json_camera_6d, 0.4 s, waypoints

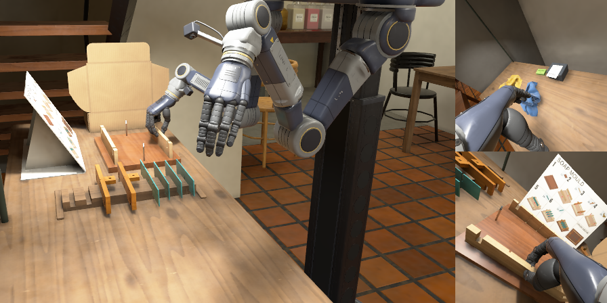R -253 -69 1652, -3 94 34, -92 11 -38, 6, tips 15 35 124, 22 56 125, 9 56 125, -9 40 58, -21 39 54. L -31 -28 833, -17 91 38, 18 -35 92, 96, tips 15 12 123, 21 -106 124, 4 -106 125, -13 -107 122, -28 -104 102. Base. Camera 1328, 3 -94 -34
{"right": {"position": [-0.253, -0.069, 1.652], "rotation": [0.391, 0.325, -0.861, -0.920, 0.105, -0.377], "gripper": 0.006, "thumb": [0.015, 0.035, 0.124], "index": [0.022, 0.056, 0.125], "middle": [0.009, 0.056, 0.125], "ring": [-0.009, 0.040, 0.058], "little": [-0.021, 0.039, 0.054]}, "left": {"position": [-0.031, -0.028, 0.833], "rotation": [-0.969, -0.226, 0.103, 0.179, -0.345, 0.921], "gripper": 0.096, "thumb": [0.015, 0.012, 0.123], "index": [0.021, -0.106, 0.124], "middle": [0.004, -0.106, 0.125], "ring": [-0.013, -0.107, 0.122], "little": [-0.028, -0.104, 0.102]}, "base": [0.000, 0.000, 0.000]}

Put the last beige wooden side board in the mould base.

{"right": {"position": [-0.251, -0.070, 1.653], "rotation": [0.390, 0.320, -0.863, -0.920, 0.112, -0.375], "gripper": 0.000, "thumb": [0.019, 0.066, 0.109], "index": [0.021, 0.042, 0.119], "middle": [0.005, 0.042, 0.118], "ring": [-0.009, 0.040, 0.058], "little": [-0.020, 0.038, 0.054]}, "left": {"position": [-0.030, -0.029, 0.833], "rotation": [-0.968, -0.228, 0.103, 0.179, -0.345, 0.921], "gripper": 0.096, "thumb": [0.015, 0.012, 0.123], "index": [0.021, -0.106, 0.124], "middle": [0.004, -0.106, 0.125], "ring": [-0.013, -0.107, 0.122], "little": [-0.028, -0.104, 0.102]}, "base": [0.000, 0.000, 0.000]}
